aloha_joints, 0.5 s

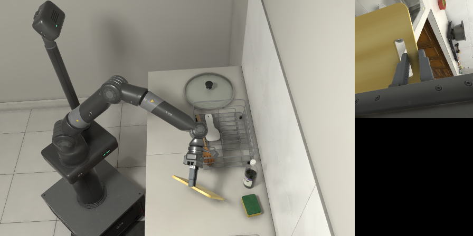R joints -48 41 -30 75 -48 67 24, 738 173 249, 49 -75 -45, 7 -48 88, 20. Camera 1271 -373 1630, -46 43 -78, 73 68 -6
[-0.844, 0.710, -0.530, 1.317, -0.838, 1.166, 0.417, 0.18]

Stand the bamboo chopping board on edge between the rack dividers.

[-1.005, 0.788, -0.609, 1.293, -1.106, 1.164, 0.419, 0.00]
